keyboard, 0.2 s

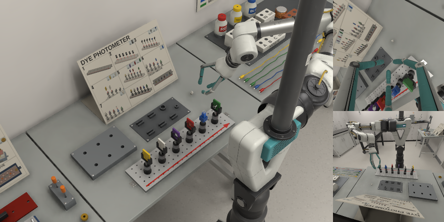R 151 1247 1247, -43 87 23, 68 48 -55, 32, tips 0 -22 199, 19 11 200, -19 11 199. Base. Camera 1406, 0 75 67, 100 0 0

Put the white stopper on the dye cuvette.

> d4 f20 w36 i7 q2 j8
